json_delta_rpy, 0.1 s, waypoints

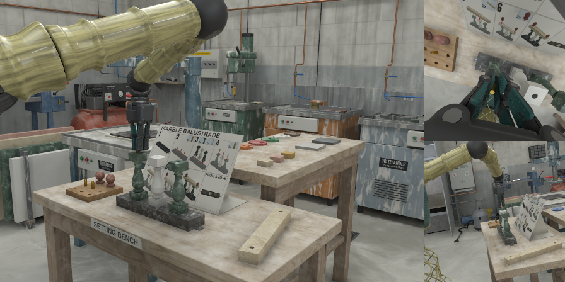R 730 12 991, -2 0 -100, -10 -100 0, 10. Base. Camera -279 -959 1271, 82 54 -19, 55 -83 1

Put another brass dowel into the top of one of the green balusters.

{"arm": {"position": {"x": -0.7, "y": -1.2, "z": -10.0}, "rotation": {"roll": -0.2, "pitch": -0.4, "yaw": 0.1}, "grip": 0.00}, "base": {"forward": 0.1, "left": 0.0, "turn_left": 0.1}}
